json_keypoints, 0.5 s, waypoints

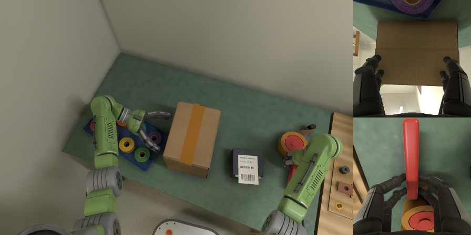R 533 -377 889, 0 0 -100, 14 99 0, 19, tips 18 -17 146, 18 18 147, -18 18 148, -18 -17 147. L 522 182 996, -6 -89 -45, 100 -7 0, 126, tips 18 74 146, 18 -74 146, -18 -74 146, -18 74 146. Base. Camera 196 -19 1901, 40 16 -90, 23 -97 -6
{"right": {"points": [532.8, -377.3, 1008.8, 530.2, -396.8, 888.8, 535.8, -357.8, 888.8], "thumb": [18.3, -17.3, 145.9], "index": [18.4, 18.2, 147.1], "middle": [-18.4, 18.0, 147.5], "ring": [-18.4, -17.3, 147.4]}, "left": {"points": [529.3, 288.8, 1050.1, 595.3, 177.1, 996.1, 449.5, 186.8, 995.7], "thumb": [18.3, 74.2, 146.4], "index": [18.4, -74.0, 146.4], "middle": [-18.4, -73.8, 146.3], "ring": [-18.4, 73.7, 146.2]}, "base": [0.0, 0.0, 0.000]}

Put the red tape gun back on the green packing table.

{"right": {"points": [526.5, -366.0, 1060.7, 532.8, -395.5, 939.5, 535.7, -327.0, 942.5], "thumb": [18.3, -34.6, 146.2], "index": [18.4, 34.9, 146.3], "middle": [-18.4, 34.7, 146.7], "ring": [-18.4, -38.1, 145.7]}, "left": {"points": [529.1, 288.8, 1050.2, 595.1, 177.1, 996.3, 449.3, 186.8, 995.8], "thumb": [18.3, 74.2, 146.5], "index": [18.4, -74.4, 146.2], "middle": [-18.4, -74.2, 146.1], "ring": [-18.4, 74.2, 146.0]}, "base": [0.0, 0.1, 0.000]}
